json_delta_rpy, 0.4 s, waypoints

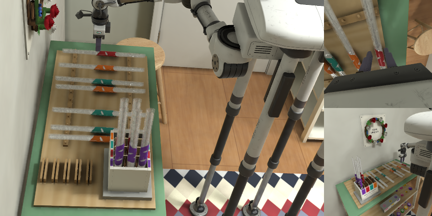R 684 -404 70, 0 0 -100, 0 -100 0, 34. Base. Camera 688 1304 1366, -13 -71 -69, -99 6 13

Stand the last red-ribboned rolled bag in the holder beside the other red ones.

{"arm": {"position": {"x": 1.3, "y": 0.1, "z": -42.4}}, "base": {"forward": -0.1, "left": -0.1, "turn_left": 0.0}}
